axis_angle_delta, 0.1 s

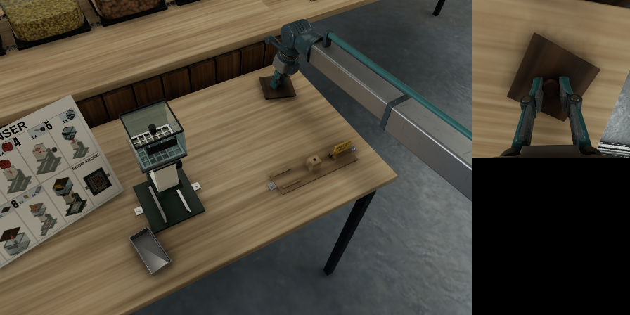R 1101 47 811, 20 4 -98, 17 -98 0, 23. Base. Camera 263 692 1750, 53 -30 -79, -49 -87 1

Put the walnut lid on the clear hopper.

position: 0.0 0.1 1.3; gripper: 0.0
base: 0.0 0.0 0.0
